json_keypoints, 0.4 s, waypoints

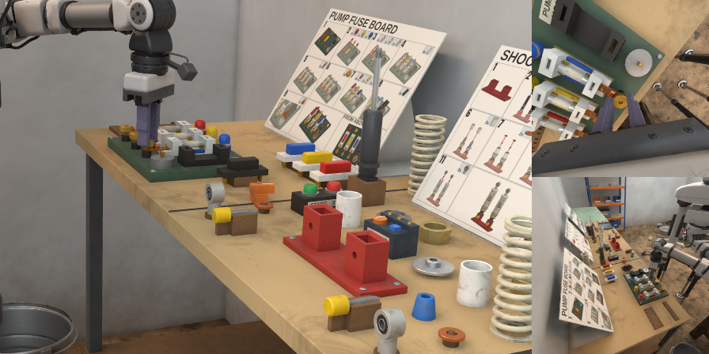R 529 -145 825, -1 1 -100, -99 -17 0, 22. Base. Camera -727 -1085 1208, 84 46 -28, 50 -87 6
{"arm": {"points": [529.7, -146.3, 944.6, 549.7, -141.1, 824.5, 508.0, -148.4, 824.7]}, "base": [0.0, 0.0, 0.000]}

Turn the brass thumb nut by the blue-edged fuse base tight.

{"arm": {"points": [531.1, -146.5, 945.6, 556.7, -141.4, 825.5, 503.9, -149.1, 825.7]}, "base": [0.0, 0.1, 0.000]}
